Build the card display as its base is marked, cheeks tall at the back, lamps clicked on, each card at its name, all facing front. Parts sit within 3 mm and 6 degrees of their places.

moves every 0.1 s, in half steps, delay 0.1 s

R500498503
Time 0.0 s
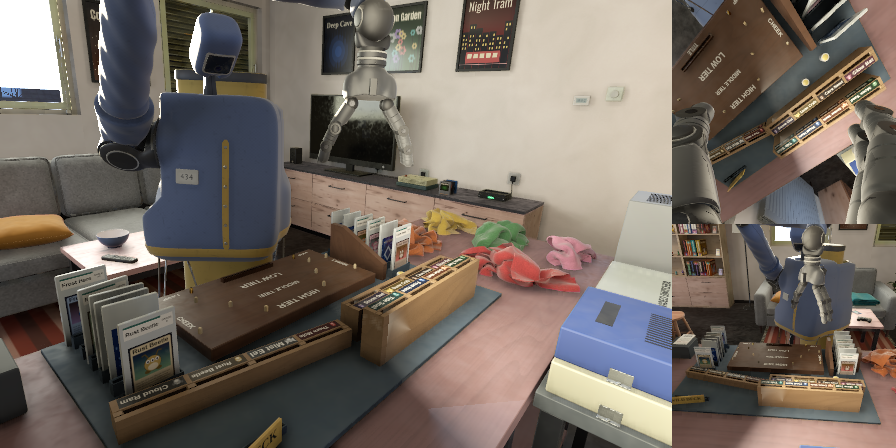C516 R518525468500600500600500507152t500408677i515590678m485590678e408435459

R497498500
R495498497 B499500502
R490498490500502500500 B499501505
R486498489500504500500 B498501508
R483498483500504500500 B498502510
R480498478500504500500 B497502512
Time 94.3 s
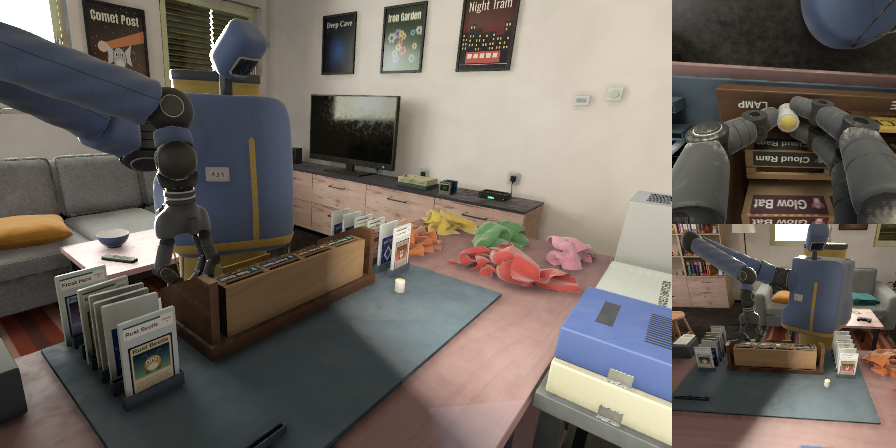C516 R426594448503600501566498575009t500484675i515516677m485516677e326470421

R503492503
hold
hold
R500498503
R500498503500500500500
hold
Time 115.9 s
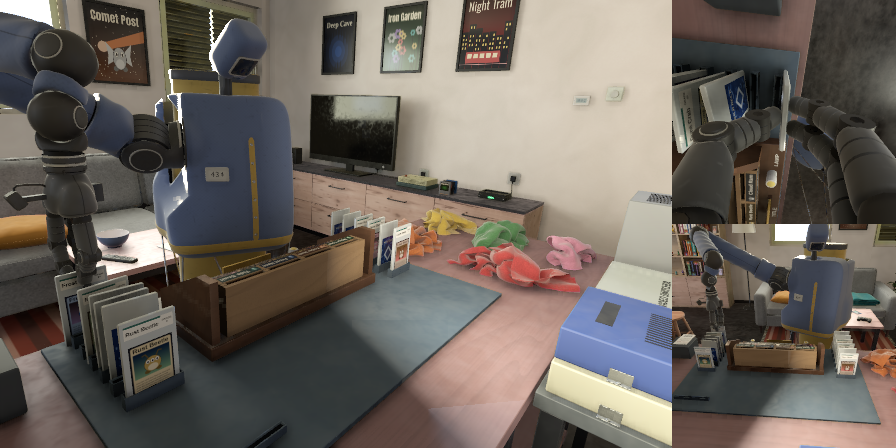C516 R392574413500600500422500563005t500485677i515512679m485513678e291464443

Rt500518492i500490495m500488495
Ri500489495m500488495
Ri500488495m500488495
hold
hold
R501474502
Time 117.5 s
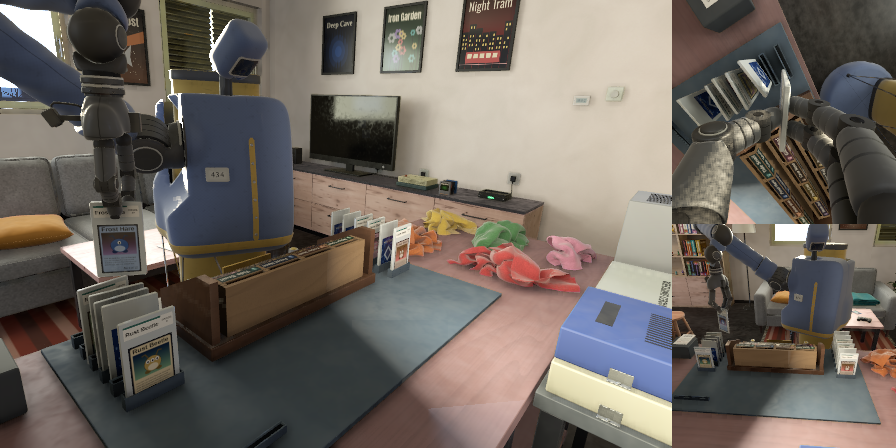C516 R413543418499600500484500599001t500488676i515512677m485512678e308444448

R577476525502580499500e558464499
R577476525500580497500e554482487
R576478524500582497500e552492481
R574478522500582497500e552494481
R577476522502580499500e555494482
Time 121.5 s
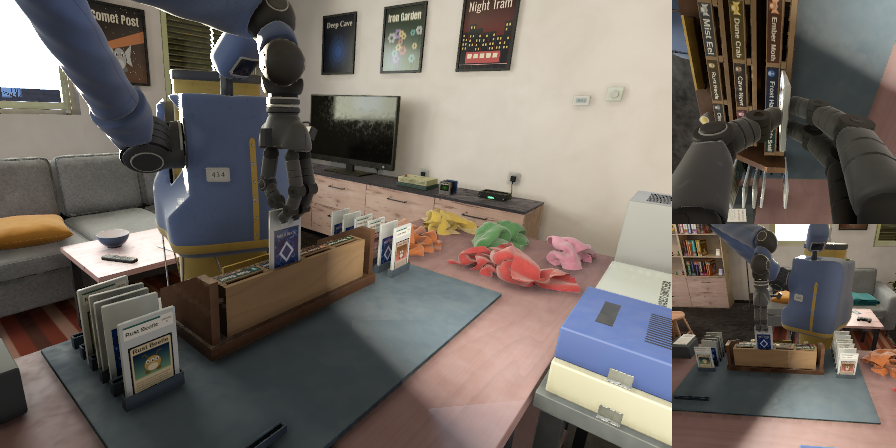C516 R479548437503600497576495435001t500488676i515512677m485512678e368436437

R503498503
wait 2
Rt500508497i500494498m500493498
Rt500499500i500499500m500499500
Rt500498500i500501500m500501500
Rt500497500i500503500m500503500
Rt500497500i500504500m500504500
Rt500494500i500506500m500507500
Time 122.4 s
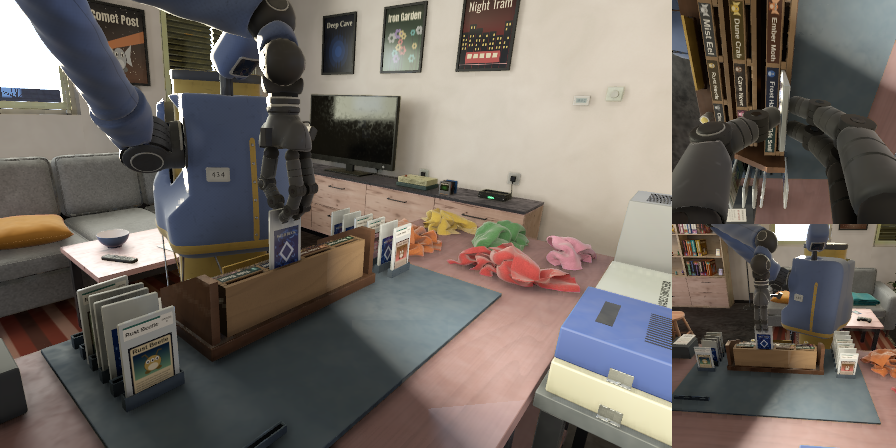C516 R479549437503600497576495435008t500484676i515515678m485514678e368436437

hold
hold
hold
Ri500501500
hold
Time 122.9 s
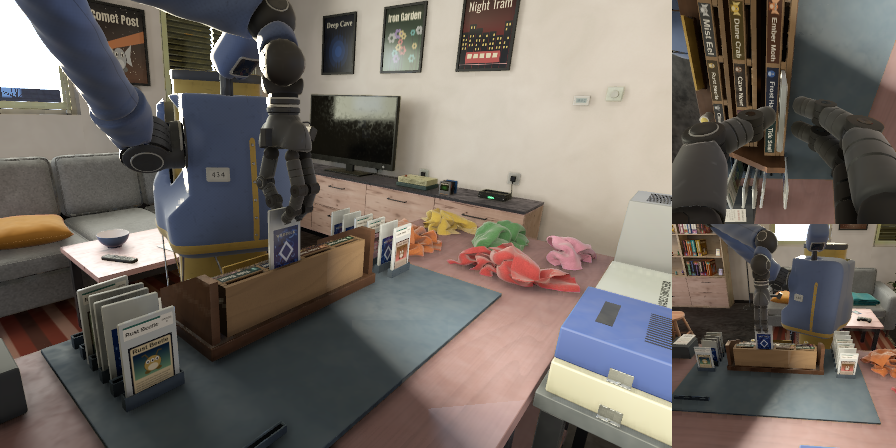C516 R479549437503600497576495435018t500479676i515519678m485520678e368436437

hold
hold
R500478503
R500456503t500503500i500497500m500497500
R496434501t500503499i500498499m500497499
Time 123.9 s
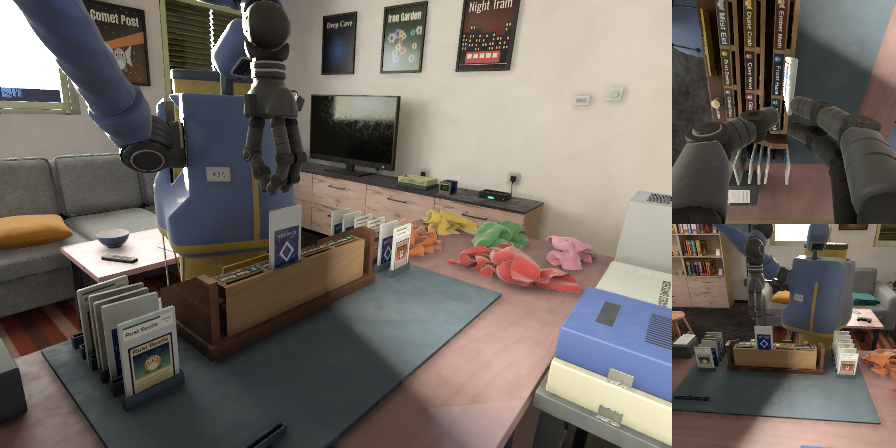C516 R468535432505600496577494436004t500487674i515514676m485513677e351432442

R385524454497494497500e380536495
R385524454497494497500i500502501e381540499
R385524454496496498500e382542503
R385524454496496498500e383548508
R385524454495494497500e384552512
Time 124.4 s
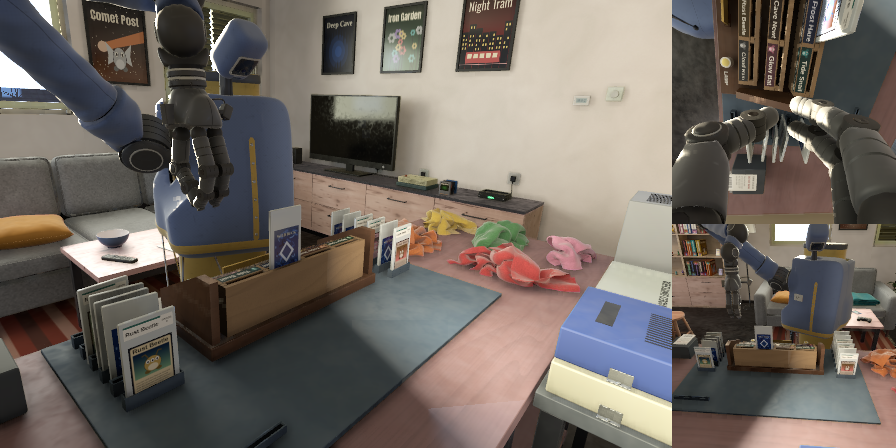C516 R438541419509599494579489440011t500482676i515516678m485516678e319442443

R385524454495494497500e387556517
R388530457496496498500e393562517
R396540458496496498500e403568514
R422558468e427564502
R451568481497498500500e454554494
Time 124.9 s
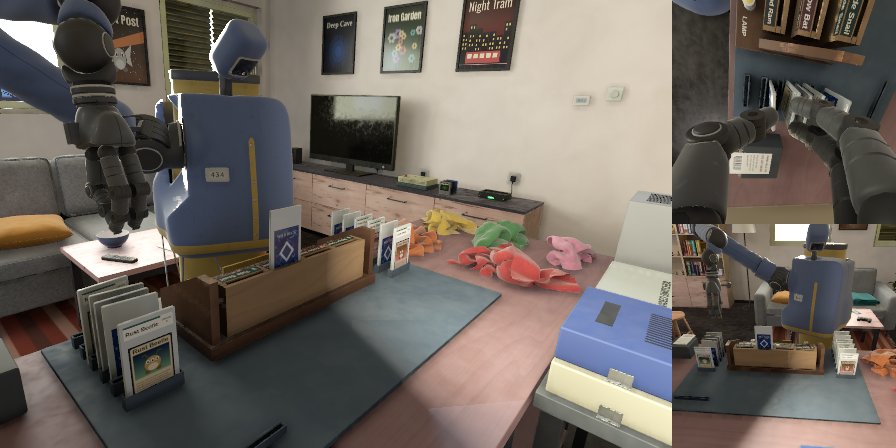C516 R409550407513599491581484444012t500482676i515516678m485516678e292458447

R478562492
R492542499
R500518503
R501504504
hold
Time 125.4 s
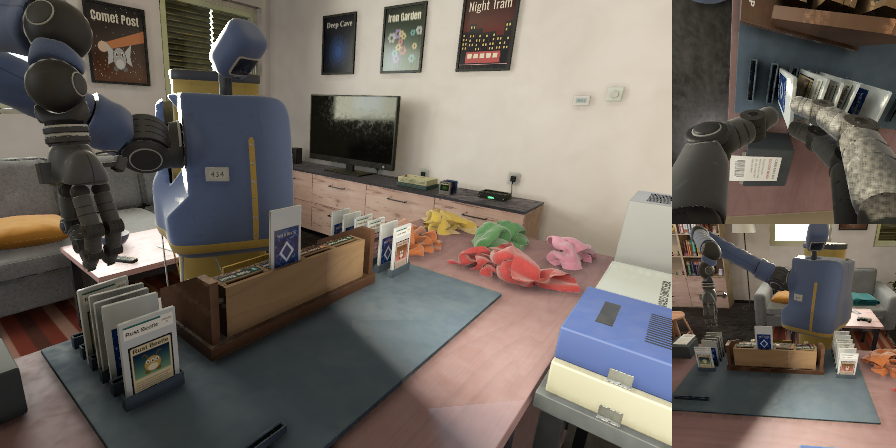C516 R404562405513599491582484445012t500482676i515516678m485516678e289464445

hold
R507510497
R512524493
R514530491500500503500
R512526493
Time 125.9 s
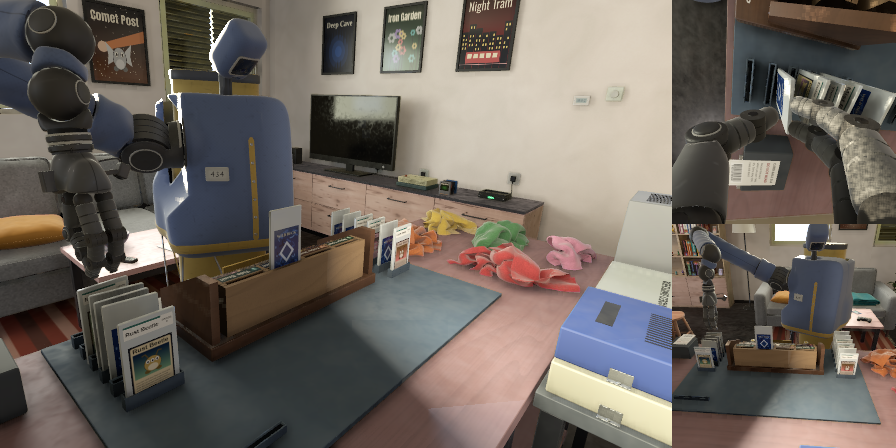C516 R406567403512599491582485445012t500482676i515516678m485516678e292465442

R509520498
R503512500e496508498
R497504505
R493498508
R490496510
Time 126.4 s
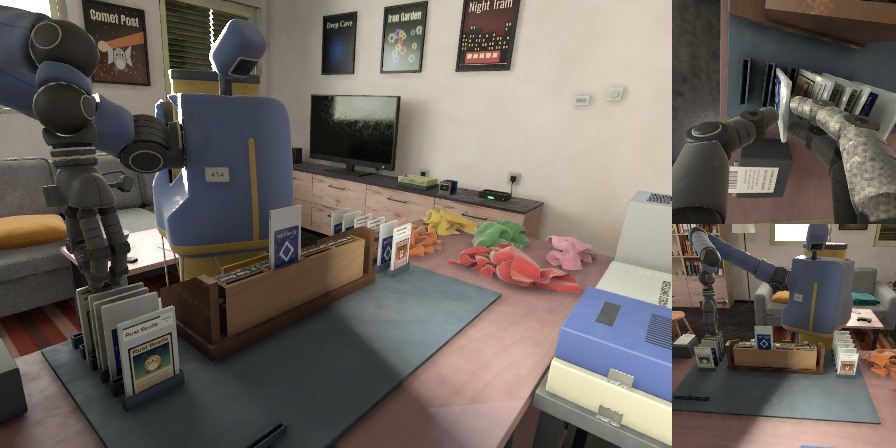C516 R406570403512599491582485445012t500482676i515516678m485516678e293466441

R489496512
R490498510
R493502508
R498508504
R501512502
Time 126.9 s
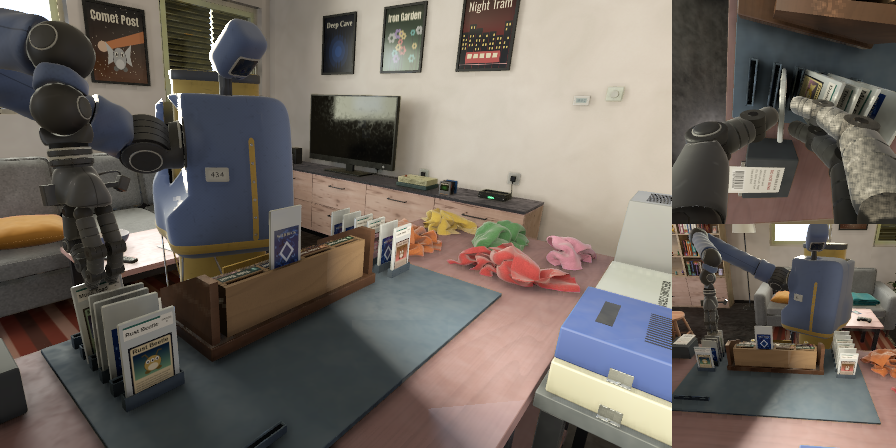C516 R404571405512599491582485445012t500482676i515516678m485516678e290467442

R503514500
R503514500
R504508502
R503502503
hold
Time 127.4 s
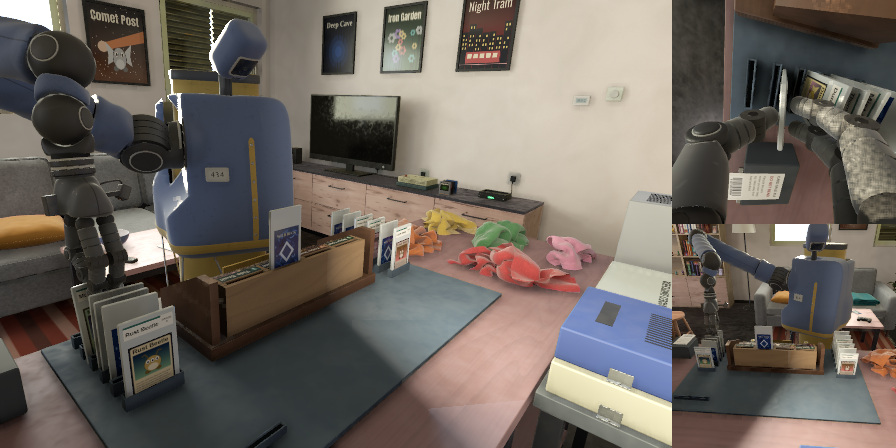C516 R404574405512599491582485445012t500482676i515516678m485516678e291469441

Rt500503500i500496500m500496500
Rt500504500m500495500
Ri500495500m500495500
Rt500504501i500495500m500495500
Rt500499500i500495500m500499500
Rt500505498i500496498m500495498
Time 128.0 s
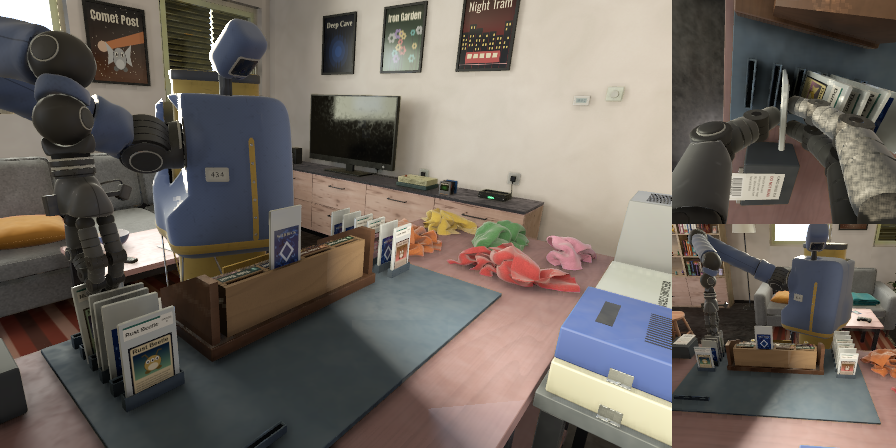C516 R404574405512599491582485445004t500485677i515512679m485512679e291469441

Rt500512494i500492496m500491496
Rt500518491i500489494m500487494
Rt500517492
Ri500488495
hold
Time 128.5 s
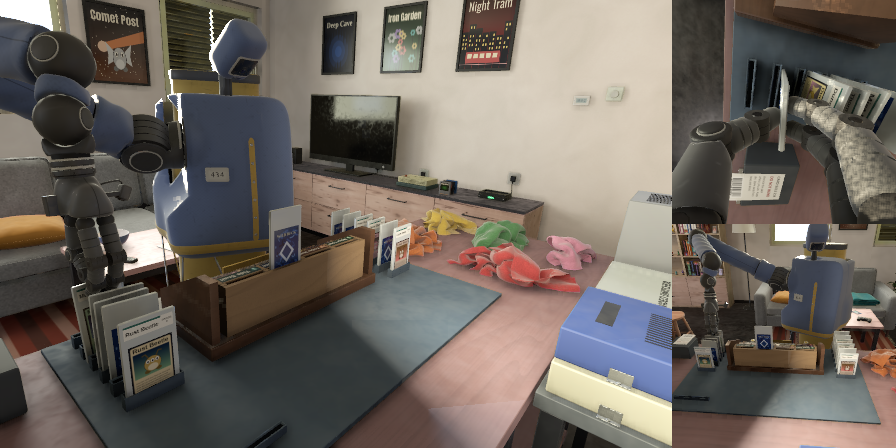C516 R404574405512599491582485445001t500487676i515511677m485511678e291469441

hold
R500476503e495492509
R500452503e494482515
R503426503e495474519
R507410505500496500500e498468523
R515392509500490500500e506458526
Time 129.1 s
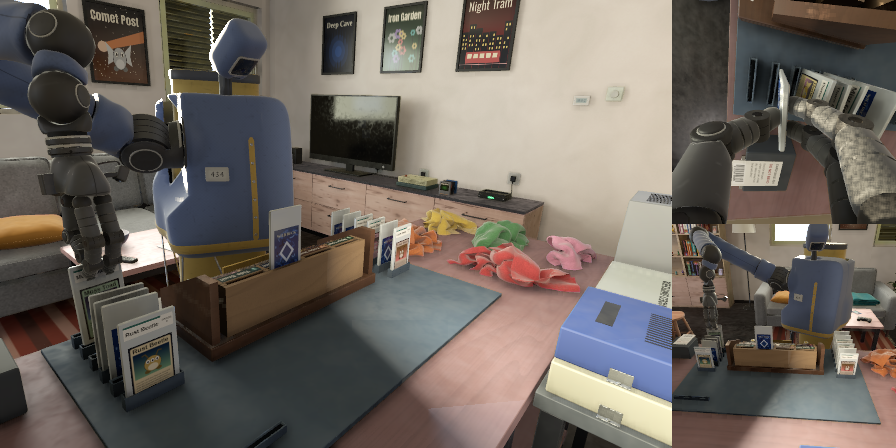C516 R404561405513599491582484446001t500487676i515511678m485511678e290463445

R524380517501480502500e517448527
R544382529500466503500e533440522
R561394541500452503500e547438516
R579416549500438503500e560438508
R589436556501428504500e571444502
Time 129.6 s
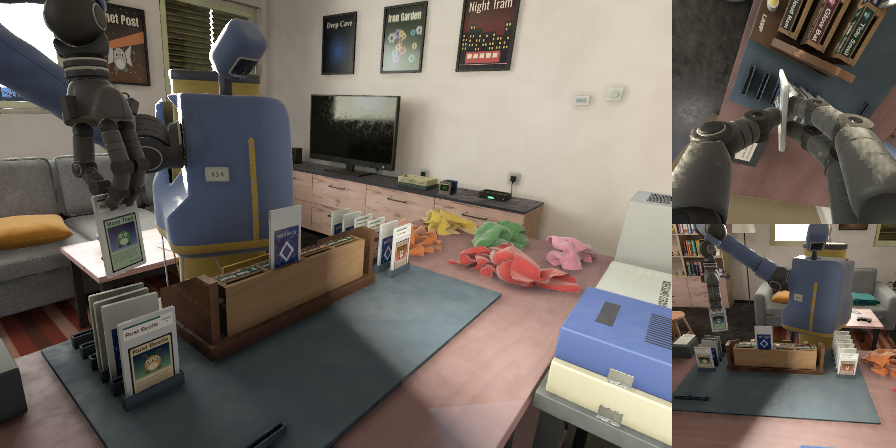C516 R419533414513599496598486484001t500487676i515511678m485511678e300446450

R593452561503424503500e578448498
R594458562501424502500e580452500
R594458562501424502500e581450501
R594460562500424503500e588452503
R596460561498422501500e590452509
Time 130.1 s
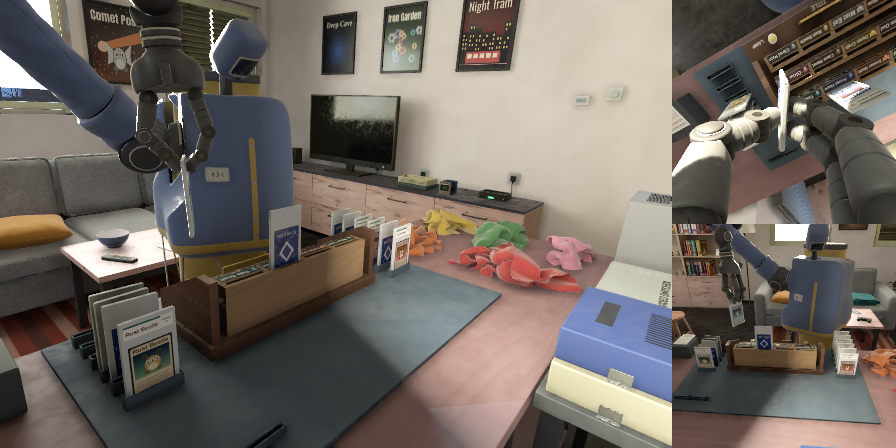C516 R441523428510599503589490544001t500487676i515511678m485511678e324431452

R596460561498422501500e592452515
R594458562498424501500e594452524
R594458562498424501500e596454530
R594458562498424501500e596454536
R594458562497424500500e596454543
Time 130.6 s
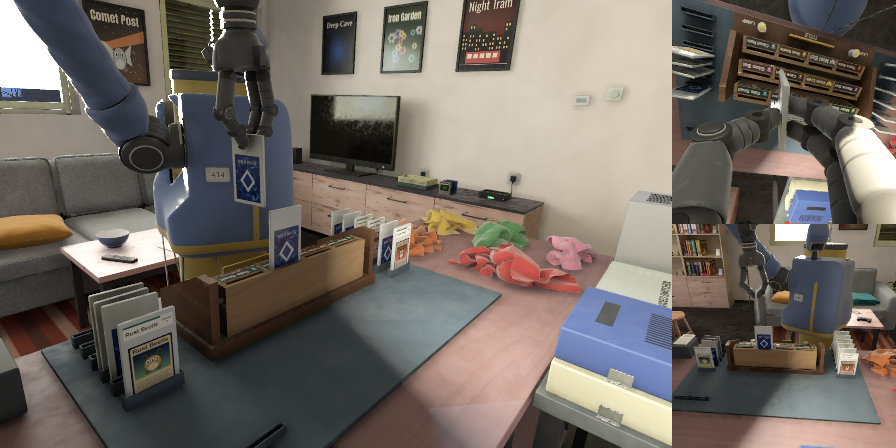C516 R466513444503600506541493591001t500487676i515511678m485511678e350417459

R594458562499424498500e594458550
R594460562499422498500e595460557
R594460562497422500500e594462562
R594462562496424498500e591466565
R594478562497424497500e588476560
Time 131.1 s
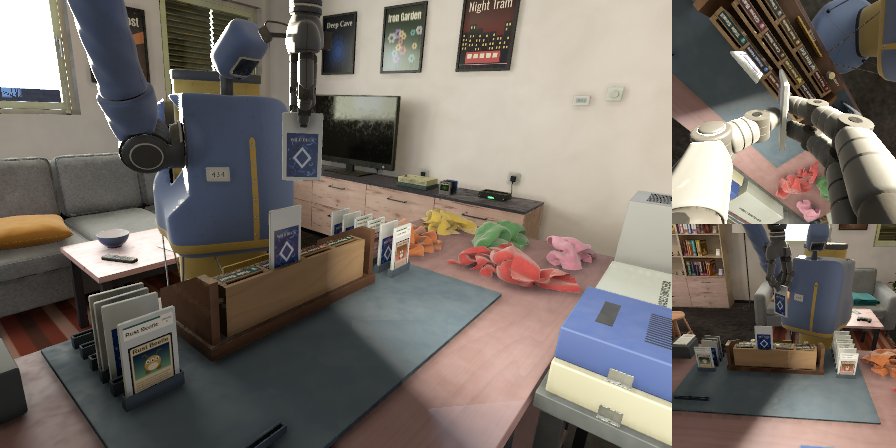C516 R490503460499600505473495596001t500487676i515511678m485511678e376406476

R590502561499426498500
R578542552499436498500
R565578542497448497500
R543608527500464497500
R525620518500478497500e540538442
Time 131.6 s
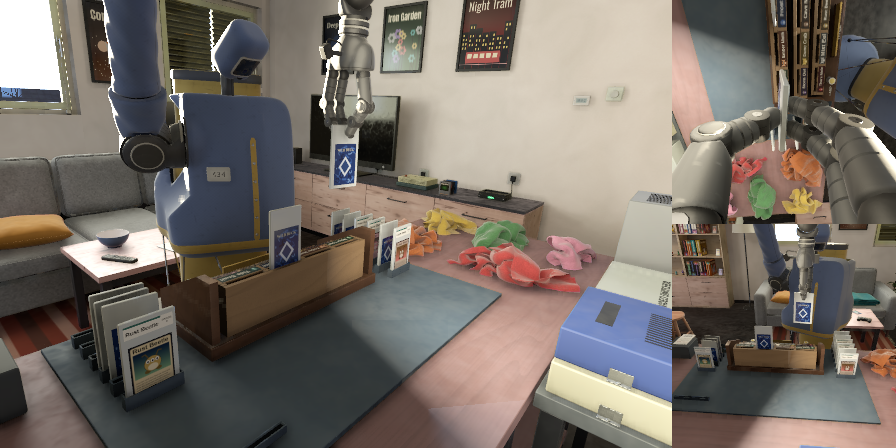C516 R509517472497600502428496569001t500487676i515511678m485511678e396407480

R509614508e529538440
R502598506500498497500e521534447
R500572503
R500546503
R500520503
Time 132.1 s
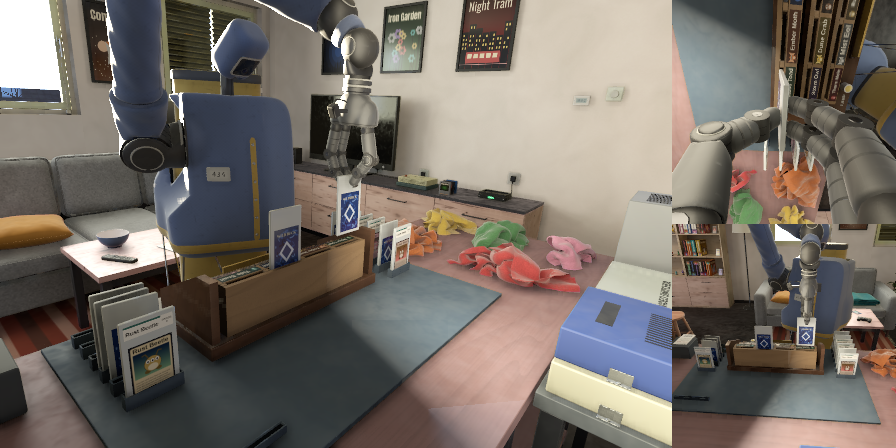C516 R510539473497600503425496566001t500487676i515511678m485511678e403415469

R500506503
hold
hold
R501500502
R503504503
R503508503500500503500
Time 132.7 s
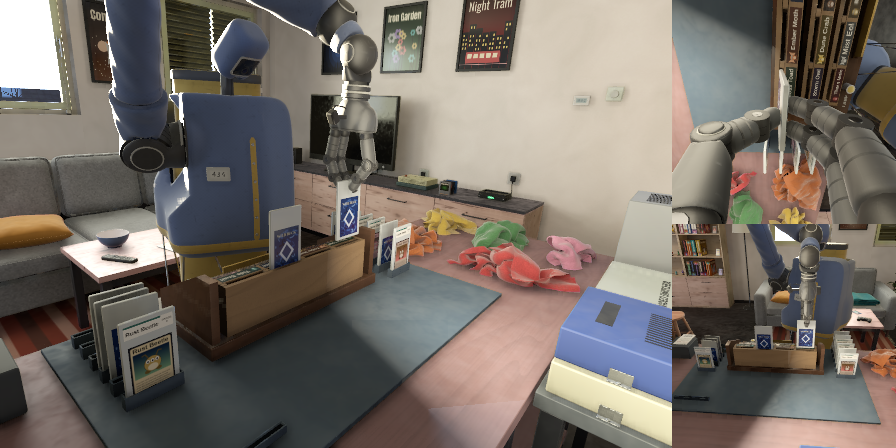C516 R510541473498600503425497566001t500487676i515511678m485511678e403415468

R501510504
R503510503
R501510504
R500510503
R501510504
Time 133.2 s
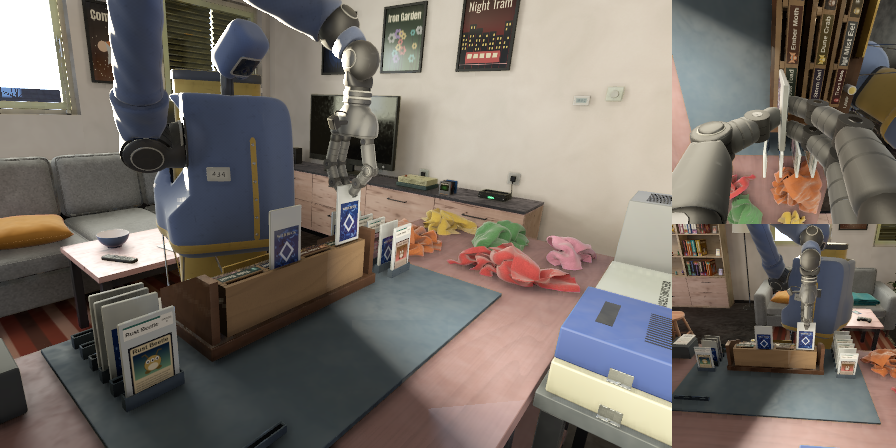C516 R510544473497600503425496566001t500487676i515511678m485511678e405417467

R503510503
R503510503
R501510502
R500510503
R500510503
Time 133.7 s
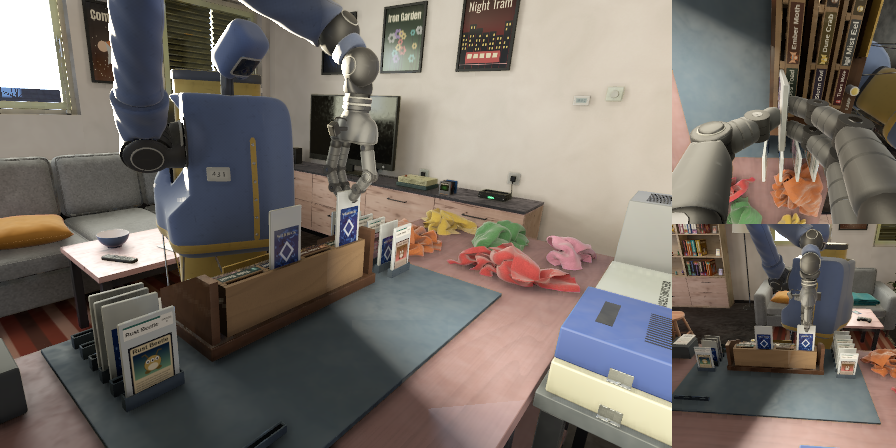C516 R511547473497600503425496566001t500487676i515511678m485511678e406418466

R500510503
hold
hold
R503498503
hold
hold
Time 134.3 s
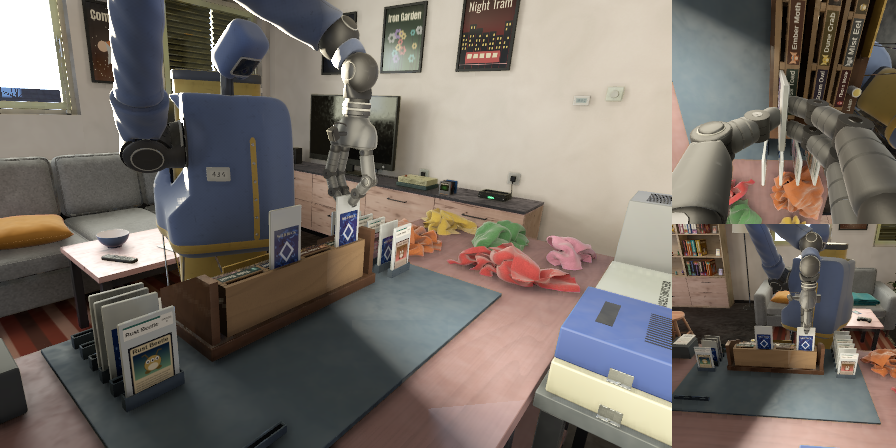C516 R510549473497600503425496566001t500487676i515511678m485511678e407419465

hold
hold
R500500503
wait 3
Rt500509496i500493497m500493497
Rt500501500i500499500m500499500
Rt500499500i500501500m500501500
Rt500497500i500503500m500503500
Rt500496500i500504500m500504500
Rt500494500i500507500m500507500
hold
hold
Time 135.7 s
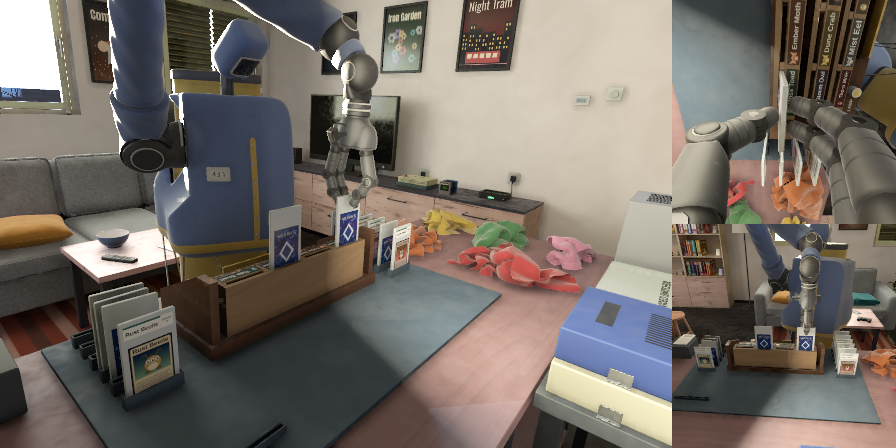C516 R510549473497600503425496566013t500481676i515517678m485517678e406419465

Rm500502500
Ri500501500
Rt500500501
hold
hold
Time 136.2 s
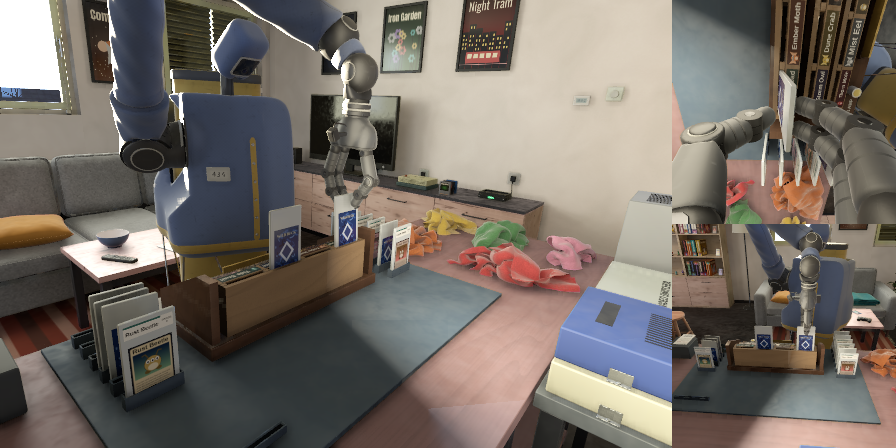C516 R510549473497600503425496566018t500479677i515520678m485520678e406419465

hold
Rt500504500i500497500m500497500
Rt500506500i500495500m500495500
hold
Rt500504500i500495500m500495500
Rt500504498i500497499m500497499
Rt500501500i500498500m500498500
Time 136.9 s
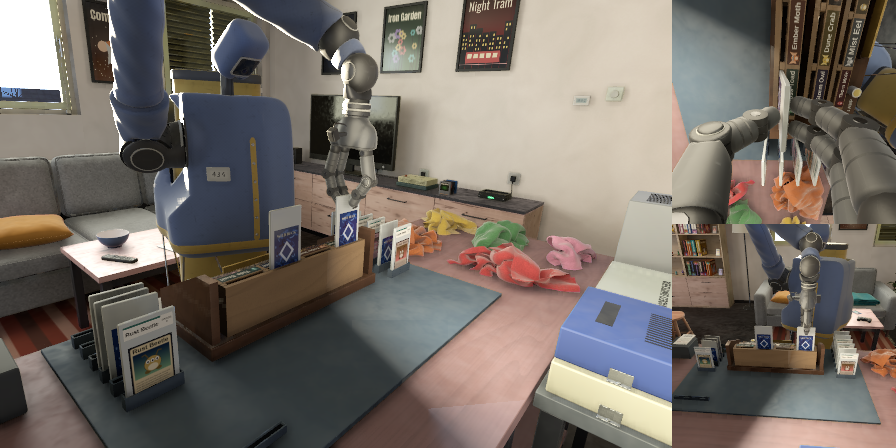C516 R510549473497600503425496566005t500486676i515514678m485514678e406419465

hold
Rt500503499i500498499m500498499
Rt500508497i500495498m500494498
Rt500511495i500493497m500492497
Rt500508497m500494498
Rt500506497i500495498m500495498
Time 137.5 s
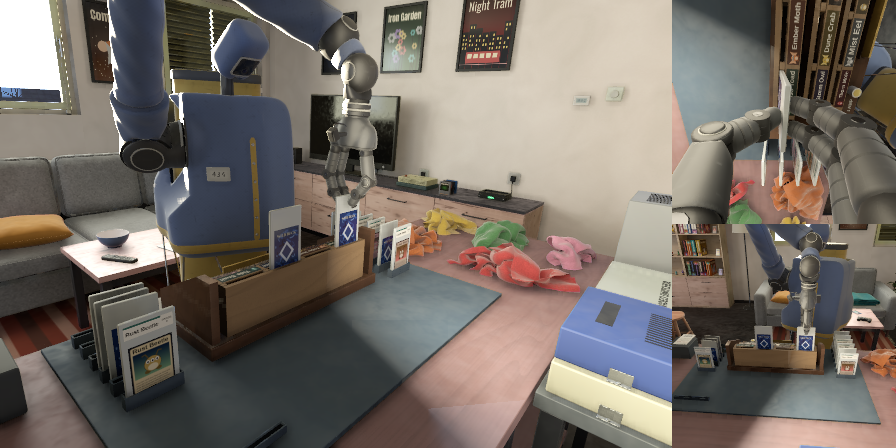C516 R510549473497600503425496566003t500487676i515513677m485512678e406419465

Rt500502499i500498499m500498499
Rt500499500i500501500m500501500
Rt500498500i500502500m500502500
Rt500497500i500504500m500504500
Rt500496500i500505500m500504500
Rt500494500m500505500
hold
Ri500502500
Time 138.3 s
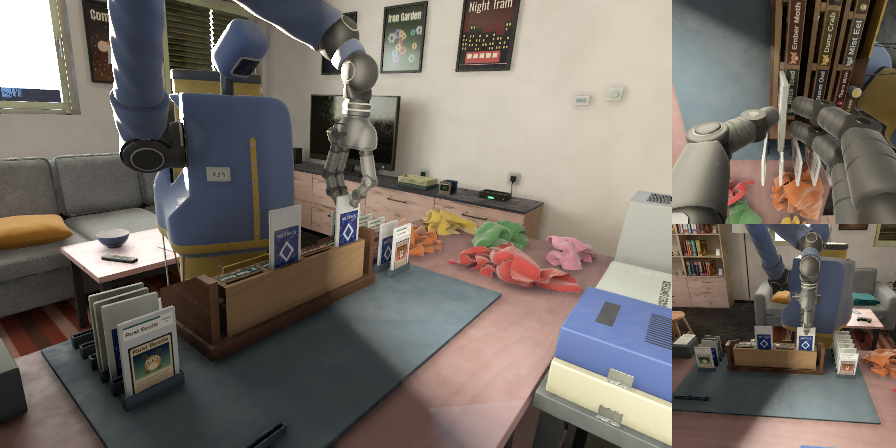C516 R510549473497600503425496566015t500481676i515518678m485518678e406419465

hold
hold
hold
Rm500501500
hold
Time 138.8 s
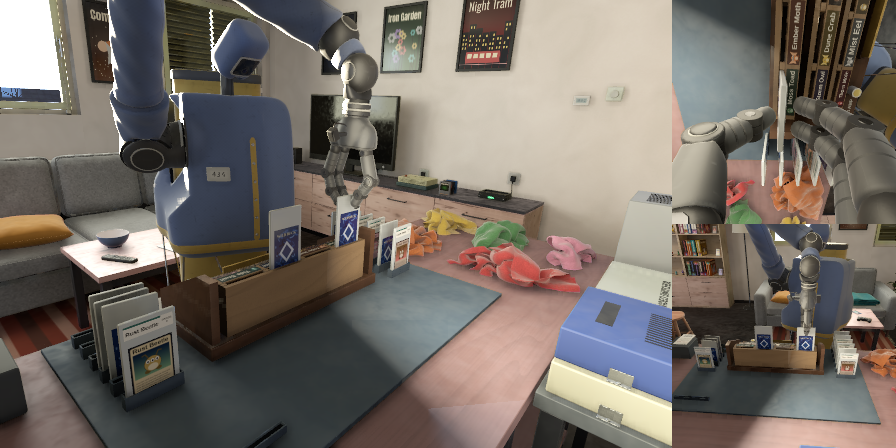C516 R510549473497600503425496566018t500479676i515520678m485519678e406419465

hold
hold
hold
hold
hold
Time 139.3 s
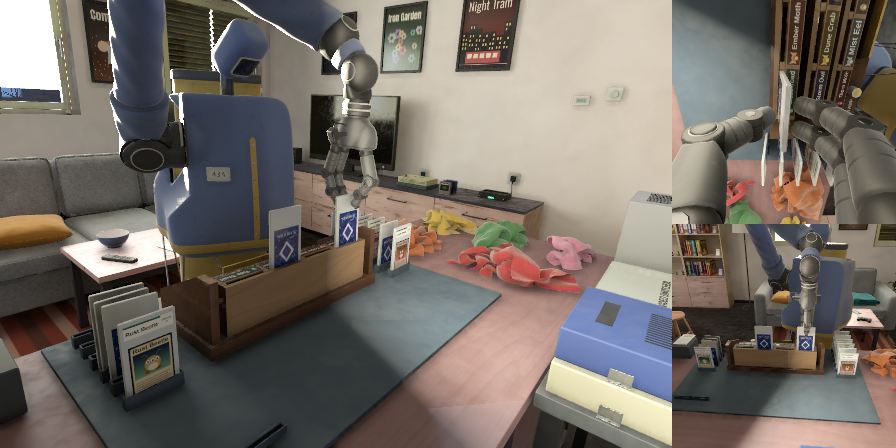C516 R510549473497600503425496566018t500479676i515520678m485520678e406419465

hold
hold
hold
hold
hold
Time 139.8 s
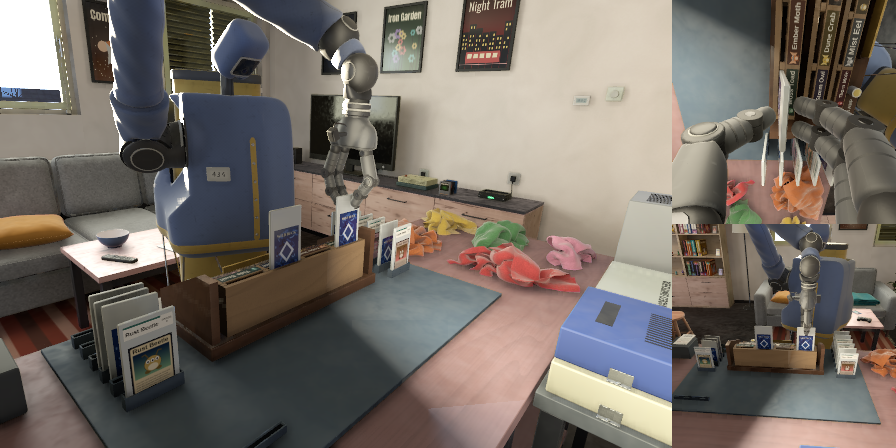C516 R510549473497600503425496566018t500479676i515520678m485520678e406419465

hold
hold
hold
hold
hold
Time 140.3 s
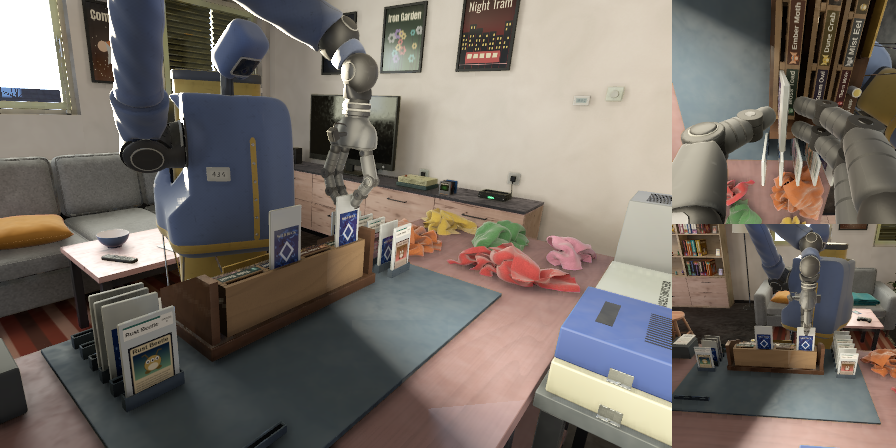C516 R510549473497600503425496566018t500479676i515520678m485520678e406419465

hold
R500476503
R500452503t500499500i500501500e486482521
R498428501500504500500t500504499i500498499m500497499e478474530
R496418495500508500500t500501500i500499500m500498500e474474531
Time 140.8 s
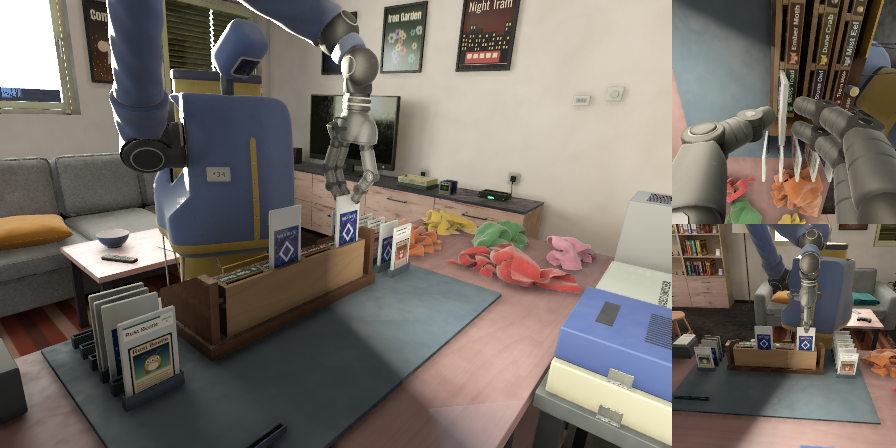C516 R510543473497600503425496566019t500479676i515520678m485520678e403415469

R485422479498522501500t500505498i500496499m500496499
R469440461498538501500t500510496i500492498m500492498
R454470440498558501500t500501500i500500501m500499500
R442498426497572503500t500504499i500497499m500496499
R437514420497580503500t500493503i500504502m500504502e450522448
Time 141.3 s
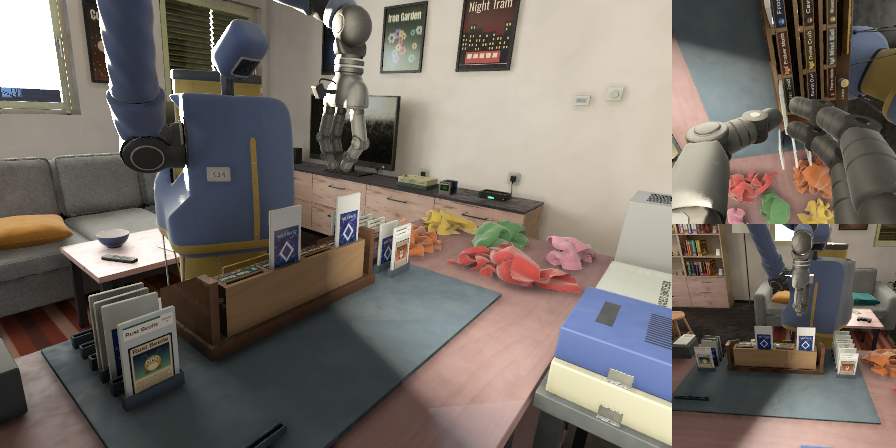C516 R502529463498600503451496587007t500486674i515515677m485514676e391414466

R436514421497580503500e448522452
R436514421497580503500t500495502e447526453
R436514421495580504500
R436512421495580504500m500501500
R437512420497582503500
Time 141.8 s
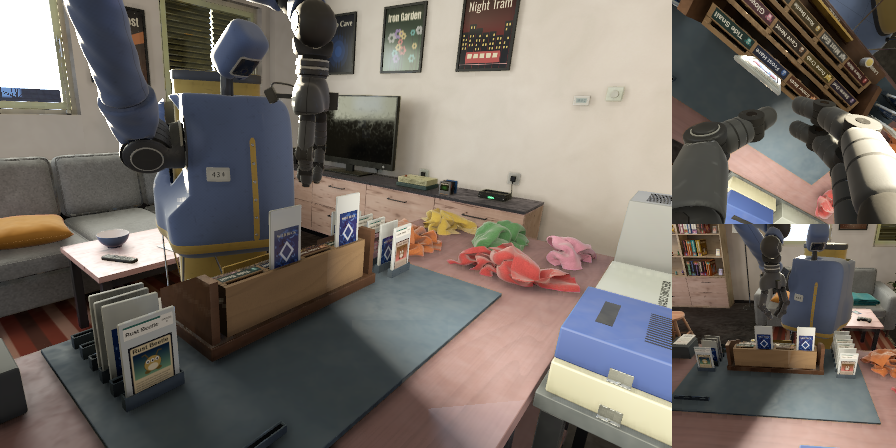C516 R485533441498600502522498598015t500480676i515518678m485517678e375421453

R437514420496580501500e447530460
R436514418496580501500e449528466
R436512421497580503500e451530468
R436512421497580503500e451534465
R437512420497580503500e454534468
